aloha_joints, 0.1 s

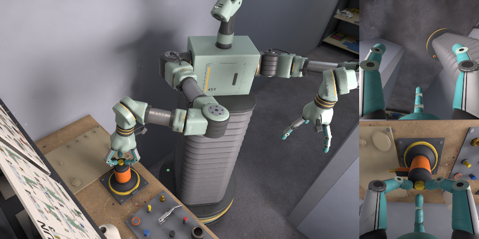R joints 92 -21 85 126 62 102 35, 375 -435 140, 10 -19 -98, 99 14 7, 29, tips 0 -22 132, 19 11 133, -20 11 133. L joints 111 51 -86 117 -114 127 -66, 404 240 261, 0 0 -100, 0 -100 0, 142, tips 0 82 147, 71 -41 147, -71 -41 147. Torso joints 372. Base. Camera 974 -329 929, -71 13 -69, 12 99 5
[1.940, 0.889, -1.503, 2.045, -1.985, 2.217, -1.154, 1.00, 0.000, 0.082, 0.147, 0.071, -0.041, 0.147, -0.071, -0.041, 0.147, 1.598, -0.361, 1.481, 2.200, 1.089, 1.785, 0.613, 0.20, 0.000, -0.022, 0.132, 0.019, 0.011, 0.133, -0.020, 0.011, 0.133, 0.372, 0.000, 0.000, 0.000]

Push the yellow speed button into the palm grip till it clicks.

[1.941, 0.890, -1.502, 2.046, -1.985, 2.217, -1.154, 1.00, 0.000, 0.082, 0.147, 0.071, -0.041, 0.147, -0.071, -0.041, 0.147, 1.696, -0.371, 1.452, 2.212, 0.980, 1.780, 0.604, 0.23, 0.000, -0.026, 0.132, 0.023, 0.013, 0.133, -0.023, 0.013, 0.133, 0.371, 0.000, 0.000, 0.000]
